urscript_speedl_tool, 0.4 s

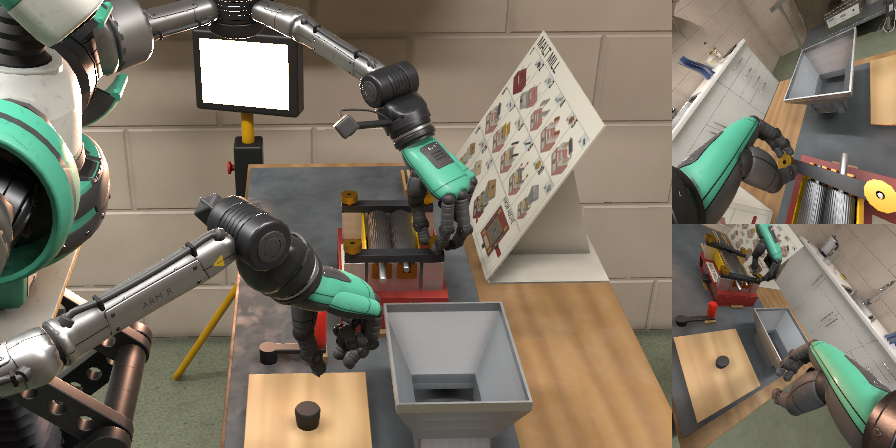R -3 655 883, 0 100 0, 80 0 60, 18, tips 15 31 124, 23 63 125, 6 64 125, -10 40 66, -21 39 60. L 138 707 1223, 2 100 -2, -68 3 73, 14, tips 17 -30 124, 24 -57 125, 6 -61 124, -10 -43 56, -22 -41 51. Base. Camera 858, 0 49 87, 100 0 0

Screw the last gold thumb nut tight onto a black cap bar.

speedl(in_tool([0.000, 0.000, 0.000, 0.00, 0.00, 0.00]), a=5) # right
rq_move(206) # right
set_thumb([0.000, 0.000, 0.000]) # right
set_index([0.000, 0.000, 0.000]) # right
set_middle([0.000, 0.000, 0.000]) # right
set_ring([0.000, 0.000, 0.000]) # right
set_little([0.000, 0.000, 0.000]) # right
speedl(in_tool([-0.001, 0.002, 0.000, -0.02, 0.03, 1.66]), a=5) # left
rq_move(253) # left
set_thumb([-0.005, -0.002, -0.001]) # left
set_index([0.000, 0.000, 0.000]) # left
set_middle([0.000, 0.000, 0.000]) # left
set_ring([0.000, 0.000, 0.000]) # left
set_little([0.000, 0.000, 0.000]) # left
set_base([0.000, 0.000, 0.000])
